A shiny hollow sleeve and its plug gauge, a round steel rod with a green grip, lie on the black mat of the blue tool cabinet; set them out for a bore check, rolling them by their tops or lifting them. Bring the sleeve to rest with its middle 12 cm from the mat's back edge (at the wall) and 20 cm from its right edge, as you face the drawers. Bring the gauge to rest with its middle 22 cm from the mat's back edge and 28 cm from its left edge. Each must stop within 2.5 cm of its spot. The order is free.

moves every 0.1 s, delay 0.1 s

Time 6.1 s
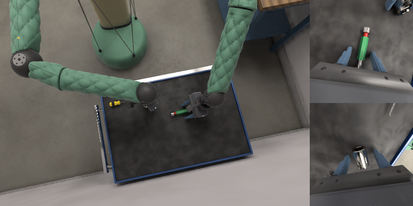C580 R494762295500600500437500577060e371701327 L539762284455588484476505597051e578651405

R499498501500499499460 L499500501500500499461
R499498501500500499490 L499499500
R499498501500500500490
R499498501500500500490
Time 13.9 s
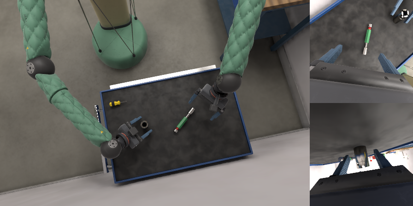C580 R491759268564557552437500578071e368731333 L554736282470588464422500563110e585640421

R498498501500500500460
R499498501499500500490
R499498502499500500490
R499498502500500500490
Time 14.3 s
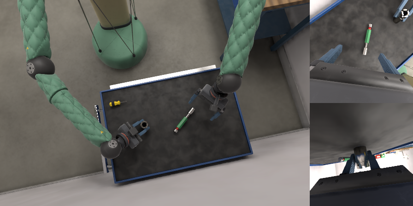C580 R491759268564557552437500578036e368731333 L554736282470588464422500563110e585640421

R499492500
R500482498
R500477496
R500481496
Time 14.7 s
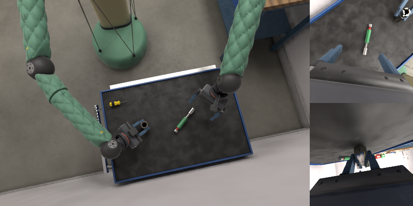C580 R491756267563558552437500578036e369729332 L554736282470588464422500563110e585640421

R500488497
R500494499
hold
hold
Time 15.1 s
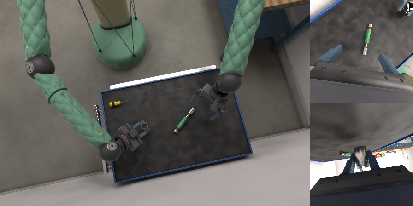C580 R492751266563558552437500578036e370726332 L554736282470588464422500563110e585640421

hold
R500497497496498505500
R501496492491496511500
R503494489487494515500
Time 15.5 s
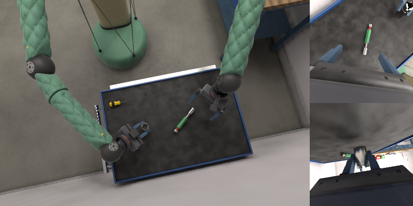C580 R492751264559563551435500576036e372724331 L554736282471588464422500562110e585640421

R503496486484494517500 L499498502
R503495484481493519500
R503495483478492521500
R502495482476491522500
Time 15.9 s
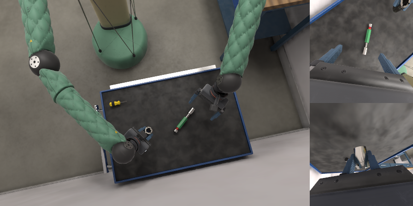C580 R494751257535586537428500570036e384709330 L554736282470588464422500563110e585640421

R502496481475491522500
R503496481473491521500
R503497482473491520500 L498498501
R503500482473491519500
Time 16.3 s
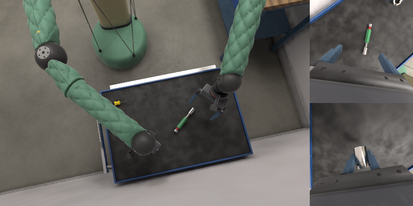C580 R497751248499600498418500558036e400693333 L554736282470588464422500563110e585639421

R503503482474492517500
R504505484475492516500
R503507487477492513500
R502509491481493510500
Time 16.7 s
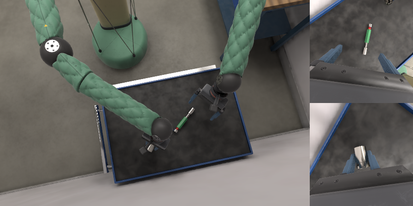C580 R499753241480592466413499549036e405690334 L554736282470588464422500563110e584639421

R500510494484495508500
R500511497491497504500
R499510499497499501500
R499509501
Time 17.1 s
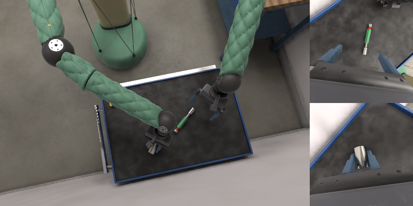C580 R499759238475582449410500543036e406690335 L554736282470588464422500563110e584639421

R499506502
R498503502
R498501502
L499498501
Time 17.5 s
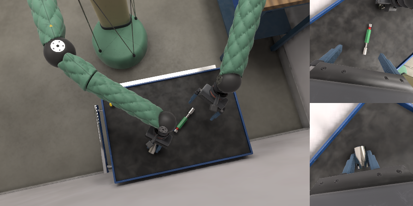C580 R500761238475582448410500543036e407692335 L554736282470588464422500563110e584639421

hold
hold
hold
R498502501500500500525
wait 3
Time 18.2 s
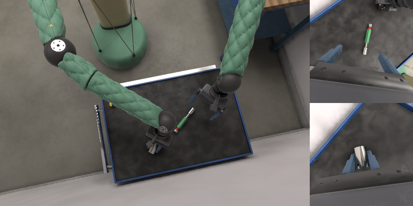C580 R500761238475582448410500543036e407692335 L554736282470588464422500563110e584640421

hold
hold
hold
hold
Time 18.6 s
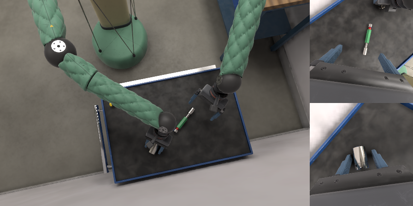C580 R500762238475582448410500543061e407692335 L554736282470588464422500563110e584640421

R498491502
R498480502
R497465503
R494452504
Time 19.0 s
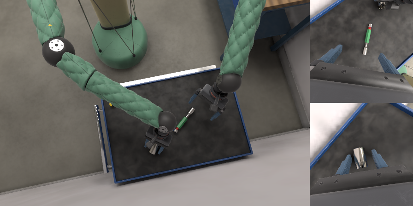C580 R499757238475582448410500543061e407690335 L554736282470588464422500563110e584639421

R488447507500500500525
R483456512
R483469511500500500540
R488482508500501500539
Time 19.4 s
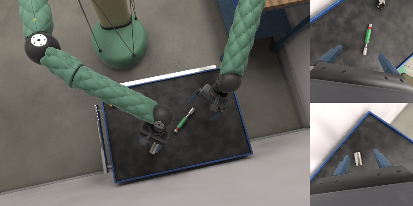C580 R494738241475582448410500543082e398678333 L554736282470588464422500563110e584639421

R493491505
hold
L499498501
hold
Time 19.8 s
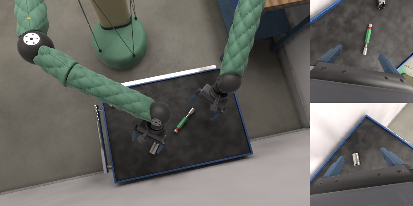C580 R492735242475582448410500544110e394675332 L554736282470588464422500563110e585640421

hold
hold
R498498502
L499498501
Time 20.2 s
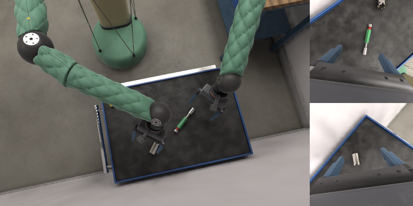C580 R492735243475582448410500544110e394675332 L554736282470588464422500563110e584639421

hold
R498498501
hold
hold
hold
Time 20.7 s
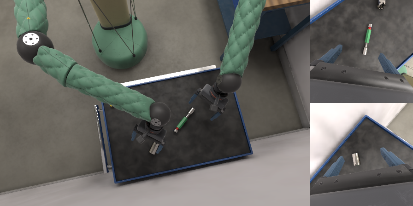C580 R492735243475582448410500544110e393674332 L554736282470588464422500563110e584640421

hold
hold
hold
hold
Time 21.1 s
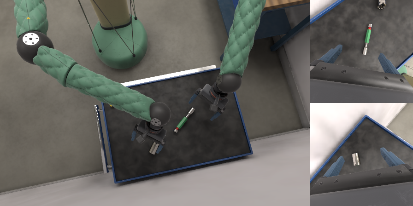C580 R492735243475582448410500544110e393674332 L554736282470588464422500563110e584639421

hold
hold
hold
hold
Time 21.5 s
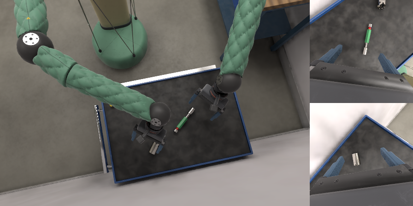C580 R492735243475582448410500544110e393674332 L554736282470588464422500563110e584640421

done
